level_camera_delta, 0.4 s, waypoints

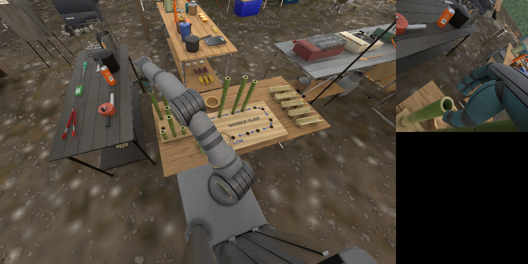R -274 510 595, 1 100 0, -44 0 90, 40, tips 13 13 104, 18 66 106, 4 65 105. Base. Head -17 59. Camera 817, 0 86 52, 100 0 0

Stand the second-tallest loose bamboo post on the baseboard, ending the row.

R500574501500501501501t500500500i500500500m500500500 B500500500 E501500
